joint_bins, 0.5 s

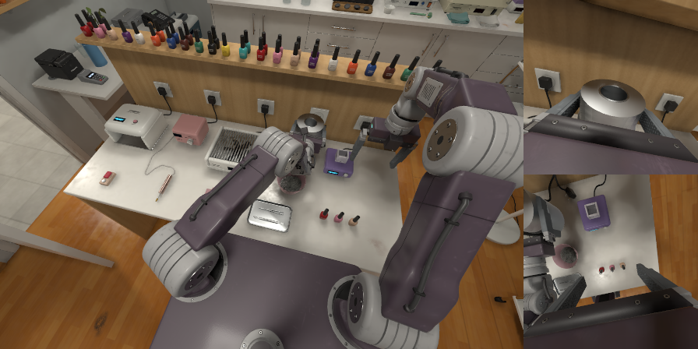R joints 4 33 81 0 66 -4, 488 -221 332, 0 0 -100, 0 -100 0, 110. L joints -27 73 79 -148 52 -16, 698 -16 221, 97 -3 -25, -3 -100 -2, 106. Torso joints 777. Camera 14 16 875, 52 13 -84, 25 -97 0

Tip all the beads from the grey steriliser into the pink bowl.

128 128 128 128 128 128 255 127 153 115 148 144 128 223 128
